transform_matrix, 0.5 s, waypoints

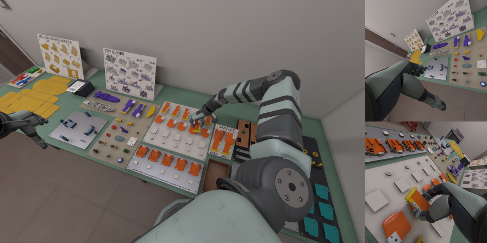R 455 -350 74, -17 -2 -99, 65 75 -13, 32, tips 13 17 104, 20 61 105, 5 61 105, -8 35 48. L 520 212 389, 0 0 -100, -100 0 0, 81, tips 13 10 103, 18 -89 104, 3 -89 105, -11 -90 102. Base. Head -31 54. Camera 116 -39 748, 50 -30 -81, -52 -85 0
right matrix: -0.743 0.647 -0.169 0.455 0.659 0.752 -0.019 -0.350 0.115 -0.126 -0.985 0.074; gripper: 0.032; thumb: 0.013 0.017 0.104; index: 0.020 0.061 0.105; middle: 0.005 0.061 0.105; ring: -0.008 0.035 0.048
left matrix: 0.000 -1.000 -0.002 0.520 -1.000 0.000 0.001 0.212 -0.001 0.002 -1.000 0.389; gripper: 0.081; thumb: 0.013 0.010 0.103; index: 0.018 -0.089 0.104; middle: 0.003 -0.089 0.105; ring: -0.011 -0.090 0.102
base: 0.000 0.000 0.000
head: -0.549 0.948

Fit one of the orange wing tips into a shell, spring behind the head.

right matrix: -0.701 0.595 -0.392 0.361 0.673 0.735 -0.088 -0.275 0.236 -0.325 -0.916 0.074; gripper: 0.017; thumb: 0.015 0.038 0.098; index: 0.019 0.050 0.103; middle: 0.005 0.051 0.102; ring: -0.009 0.036 0.047
left matrix: 0.000 -1.000 -0.001 0.520 -1.000 0.000 0.000 0.212 0.000 0.001 -1.000 0.389
